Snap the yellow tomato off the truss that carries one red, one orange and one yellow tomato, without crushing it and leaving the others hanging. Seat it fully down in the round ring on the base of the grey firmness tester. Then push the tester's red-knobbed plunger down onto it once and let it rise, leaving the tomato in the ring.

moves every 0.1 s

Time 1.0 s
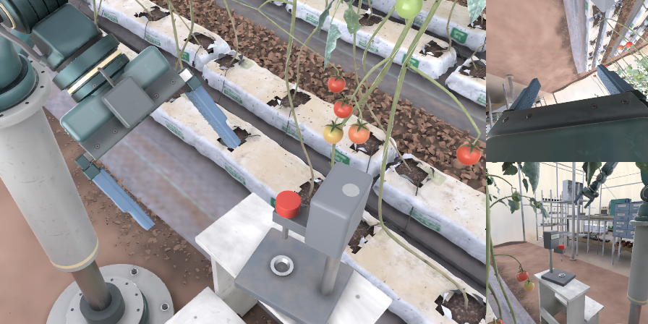C547 R486590329559574468570472565110

hold
R502504505502502499500
R505509513506504498500
R510517524510507497500
R514524533514509496500
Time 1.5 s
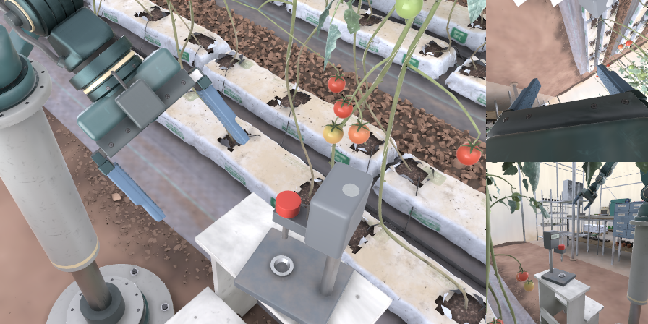C547 R489594335559575471574464557110

R517530542517511496500
R519534548519513495500
R520537553521514495500
R520538553522514496500
R520537553522514496500
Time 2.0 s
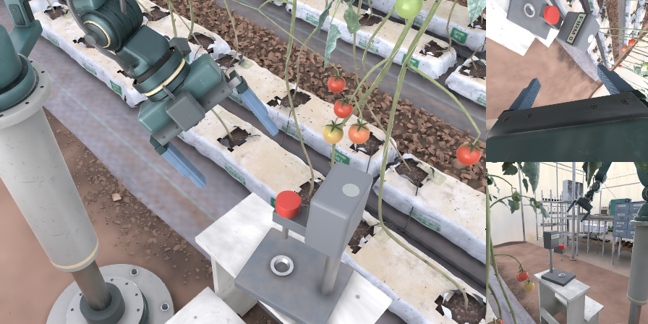C547 R498612360560579484580444523110

R520536553522515496500
R520536553521515497500
R520536552522515498460
R521536553522516498460
R521536553523517498460
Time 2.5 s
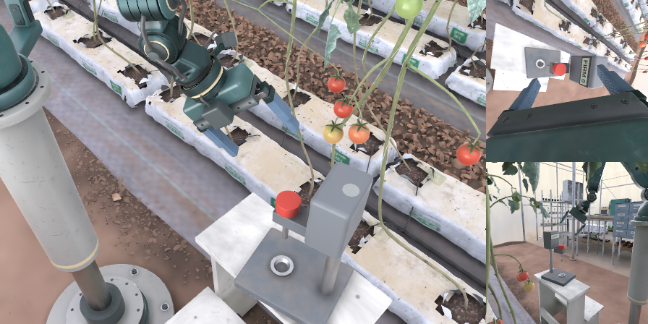C547 R508630387560580497578440479109

R521536553522517499500
R521536551522517499463
R521536552522517499500
R520537553523517500500
R519536552522517500500
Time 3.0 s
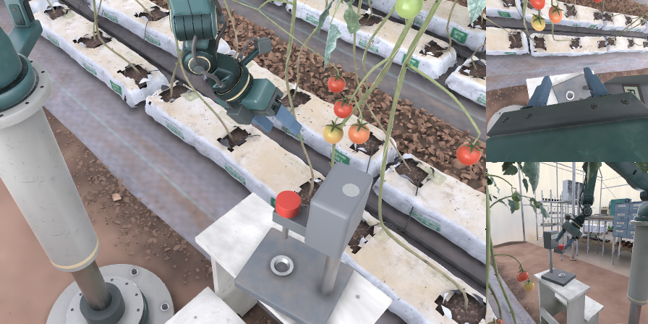C547 R518649414562578510564456437063

R519536552522517501500
R519536552522517501500
R519535552522516501500
R517533548520515501500
R516529543518513502500
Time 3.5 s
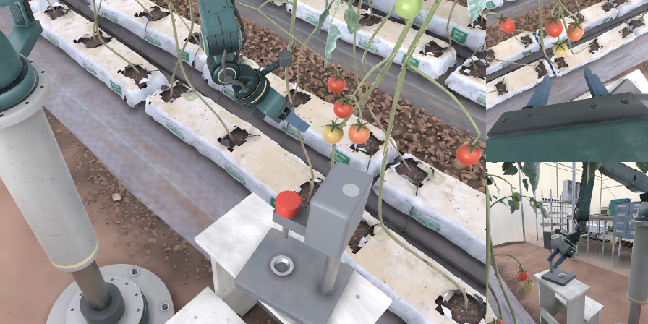C547 R527667439564574520543486411063

R514525535515511502500
R513520527511508501500
R510515518507505500500
R508511510504503500500
R505506504
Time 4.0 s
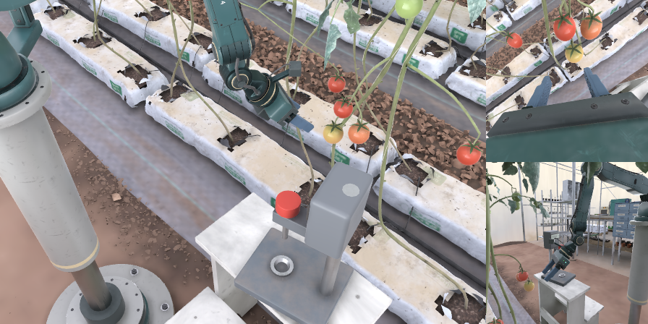C547 R533675450566572523533500406063

hold
R500500500
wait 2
R510504498500501500500
R522509496500502500500
R532516496500502500500
